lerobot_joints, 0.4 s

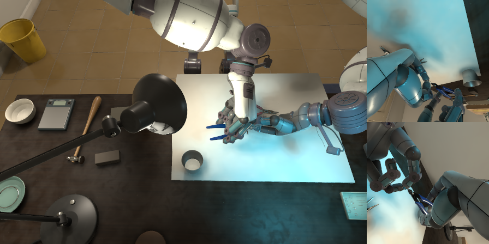R joints 147 21 -116 113 -131 84 -102, 769 -3 115, 24 -45 -86, 96 24 15, 28, tips 22 23 153, 22 88 155, 9 55 82. L joints 105 50 -72 93 128 -74 129, 738 75 101, -9 -100 -2, 33 -5 94, 0, tips 24 -48 133, 27 -69 135, 9 -54 85. Torso joints 274. Camera 1100 -86 741, -50 -5 -87, -3 100 -5
{"right_j1.pos": 146.6, "right_j2.pos": 20.8, "right_j3.pos": -116.4, "right_j4.pos": 112.5, "right_j5.pos": -131.0, "right_j6.pos": 83.6, "right_j7.pos": -102.0, "right_grip.pos": 23, "right_thumb_x.pos": 22.4, "right_thumb_y.pos": 23.5, "right_thumb_z.pos": 153.2, "right_index_x.pos": 22.0, "right_index_y.pos": 88.3, "right_index_z.pos": 155.1, "right_middle_x.pos": 8.6, "right_middle_y.pos": 54.6, "right_middle_z.pos": 82.3, "left_j1.pos": 105.3, "left_j2.pos": 49.5, "left_j3.pos": -72.5, "left_j4.pos": 92.7, "left_j5.pos": 128.0, "left_j6.pos": -73.6, "left_j7.pos": 128.6, "left_grip.pos": 0, "left_thumb_x.pos": 24.3, "left_thumb_y.pos": -47.8, "left_thumb_z.pos": 133.0, "left_index_x.pos": 27.3, "left_index_y.pos": -69.3, "left_index_z.pos": 134.6, "left_middle_x.pos": 8.8, "left_middle_y.pos": -54.0, "left_middle_z.pos": 85.0, "t1.pos": 273.6}

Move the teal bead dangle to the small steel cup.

{"right_j1.pos": 146.1, "right_j2.pos": 30.2, "right_j3.pos": -116.9, "right_j4.pos": 114.9, "right_j5.pos": -135.7, "right_j6.pos": 67.2, "right_j7.pos": -111.0, "right_grip.pos": 11, "right_thumb_x.pos": 22.4, "right_thumb_y.pos": 28.2, "right_thumb_z.pos": 152.5, "right_index_x.pos": 23.1, "right_index_y.pos": 82.8, "right_index_z.pos": 153.5, "right_middle_x.pos": 8.6, "right_middle_y.pos": 54.6, "right_middle_z.pos": 83.0, "left_j1.pos": 106.0, "left_j2.pos": 47.8, "left_j3.pos": -73.5, "left_j4.pos": 93.7, "left_j5.pos": 127.4, "left_j6.pos": -71.4, "left_j7.pos": 130.6, "left_grip.pos": 0, "left_thumb_x.pos": 24.4, "left_thumb_y.pos": -49.2, "left_thumb_z.pos": 132.2, "left_index_x.pos": 27.2, "left_index_y.pos": -67.8, "left_index_z.pos": 133.8, "left_middle_x.pos": 8.8, "left_middle_y.pos": -54.1, "left_middle_z.pos": 85.2, "t1.pos": 273.9}
